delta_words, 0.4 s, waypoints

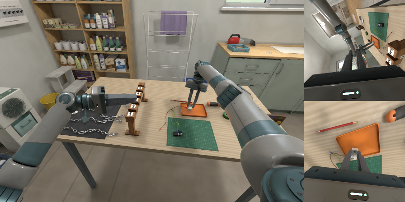R 265 580 721, -14 96 -22, 85 0 -53, 24. L -81 358 492, 96 11 26, -17 96 22, 15. Camera 634, 0 60 80, 100 0 0

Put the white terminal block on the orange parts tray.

R down 11 close 24 L right 0
